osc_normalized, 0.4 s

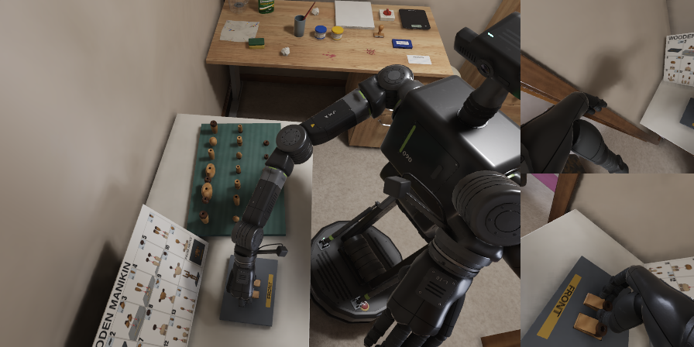R 603 43 36, 3 3 -100, 56 83 4, 14, tips 15 29 124, 23 58 125, 6 59 125, -10 43 56, -22 42 51. L 434 265 527, 0 0 -100, -87 -50 0, 96, tips 15 12 123, 21 -106 124, 4 -106 125, -13 -107 122, -28 -104 102. Base. Camera 649 271 1050, -22 -51 -83, -91 41 -1

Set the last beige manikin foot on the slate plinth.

[0.003, 0.000, 0.000, 0.000, 0.000, 0.000, 0.60, -0.006, -0.088, 0.019, 0.006, 0.052, 0.013, 0.001, 0.054, 0.017, 0.000, 0.000, 0.000, 0.000, 0.000, 0.000, 0.000, 0.000, 0.000, 0.000, 0.000, 0.000, -1.00, 0.000, 0.000, 0.000, 0.000, 0.000, 0.000, 0.000, 0.000, 0.000, 0.000, 0.000, 0.000, 0.000, 0.000, 0.000, 0.000, 0.000, 0.000]
